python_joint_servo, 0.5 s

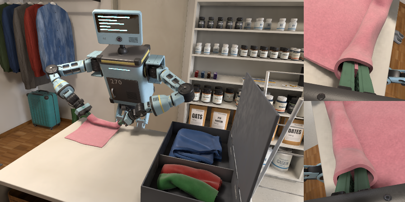R joints 100 58 -115 123 102 -16 143, 364 -107 840, 6 79 -61, 97 -18 -13, 3. L joints 92 57 -105 123 87 -21 159, 368 89 840, 8 -78 -62, -96 -22 15, 3. Torso joints 437. Base. Camera 1450 672 1467, -89 -28 -35, -32 95 4
right.servo_j([1.745, 1.018, -2.014, 2.140, 1.784, -0.284, 2.489])
right.gripper.move(0.003)
left.servo_j([1.598, 0.993, -1.831, 2.142, 1.519, -0.364, 2.776])
left.gripper.move(0.003)
torso.move(0.437)
base.move(0.000, 0.000, 0.000)

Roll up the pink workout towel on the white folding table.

right.servo_j([1.733, 1.003, -1.980, 2.089, 1.955, -0.352, 2.630])
right.gripper.move(0.000)
left.servo_j([1.620, 0.973, -1.834, 2.093, 1.722, -0.401, 2.894])
left.gripper.move(0.001)
